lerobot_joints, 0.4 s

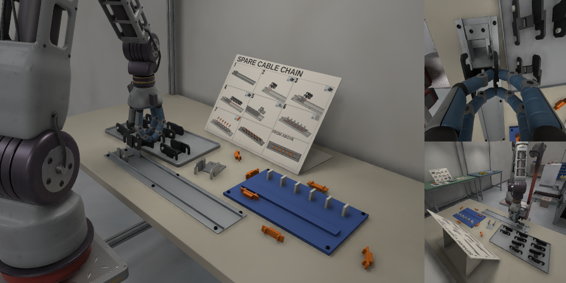R joints -29 17 124 -2 38 34, 672 207 930, 1 -2 -100, 100 -6 1, 2, tips 18 -7 146, 18 10 147, -18 8 146, -18 -6 145. Torso joints 378. Base. Camera 154 -574 1341, 64 64 -42, 71 -70 3
{"j1.pos": -29.4, "j2.pos": 17.4, "j3.pos": 124.0, "j4.pos": -1.8, "j5.pos": 38.5, "j6.pos": 34.2, "grip.pos": 1, "thumb_x.pos": 18.4, "thumb_y.pos": -7.2, "thumb_z.pos": 145.8, "index_x.pos": 18.4, "index_y.pos": 10.4, "index_z.pos": 147.0, "middle_x.pos": -18.4, "middle_y.pos": 7.6, "middle_z.pos": 146.3, "ring_x.pos": -18.4, "ring_y.pos": -6.0, "ring_z.pos": 145.3, "t1.pos": 378.4, "forward.pos": 0.0, "left.pos": 0.0, "turn_left.pos": 0.0}

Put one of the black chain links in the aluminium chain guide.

{"j1.pos": -30.0, "j2.pos": 17.8, "j3.pos": 125.8, "j4.pos": -1.0, "j5.pos": 36.5, "j6.pos": 34.0, "grip.pos": 0, "thumb_x.pos": 18.4, "thumb_y.pos": 19.2, "thumb_z.pos": 129.3, "index_x.pos": 18.4, "index_y.pos": -30.4, "index_z.pos": 118.3, "middle_x.pos": -18.4, "middle_y.pos": -29.7, "middle_z.pos": 119.0, "ring_x.pos": -18.4, "ring_y.pos": 29.0, "ring_z.pos": 120.4, "t1.pos": 378.4, "forward.pos": -0.1, "left.pos": 0.1, "turn_left.pos": 0.0}
